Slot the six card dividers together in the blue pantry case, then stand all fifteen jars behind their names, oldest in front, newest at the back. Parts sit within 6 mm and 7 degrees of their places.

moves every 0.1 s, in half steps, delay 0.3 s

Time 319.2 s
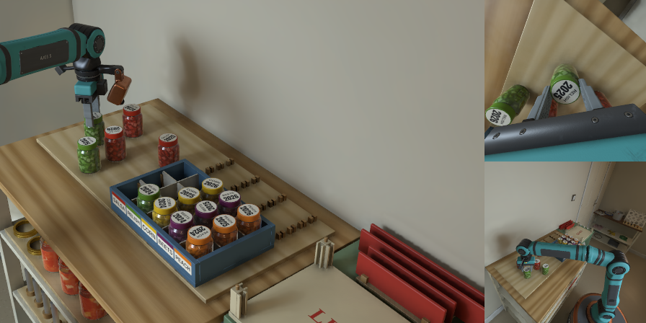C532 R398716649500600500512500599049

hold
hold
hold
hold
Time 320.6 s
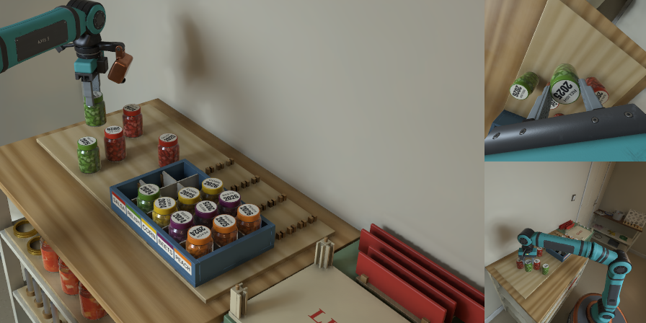C532 R401696644500600500512500599049

R580488388
R580492388
R579496386
R582496388
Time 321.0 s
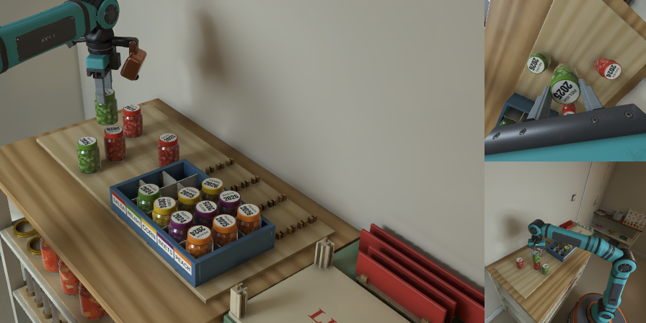C532 R413689629500600501512499599049

R581496386
R582496388
R582496388
R580496388
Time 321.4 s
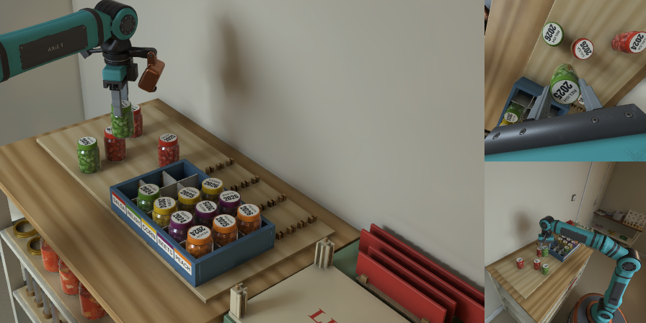C532 R426688611499600501512499599049

R581496386
R581496386
R581496386
R580496390
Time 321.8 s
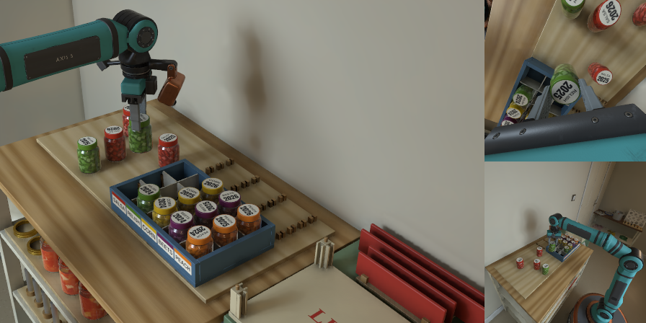C532 R440688593499600501512499599049

R570496405
R554498425
R533498452
hold
